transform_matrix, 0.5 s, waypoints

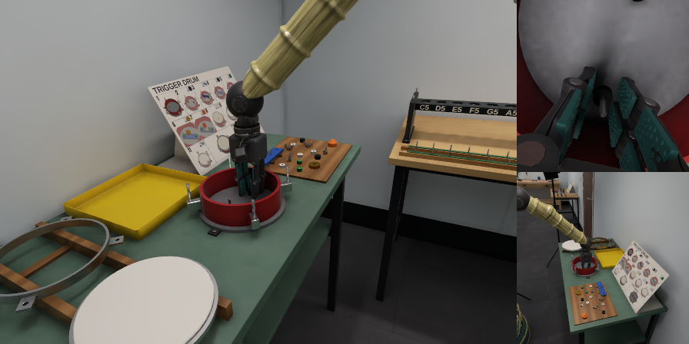R 839 -148 20, 0 0 -100, 100 -5 0, 26. Base. Camera 490 482 417, 41 -80 -44, -90 -43 -6
matrix: 0.052 0.999 0.002 0.839 0.999 -0.052 0.002 -0.148 0.002 0.002 -1.000 0.020; gripper: 0.026
base: 0.000 0.000 0.000

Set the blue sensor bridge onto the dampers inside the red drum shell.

matrix: 0.057 0.998 0.009 0.841 0.998 -0.057 0.005 -0.159 0.005 0.008 -1.000 0.092; gripper: 0.050
base: 0.000 0.000 0.001
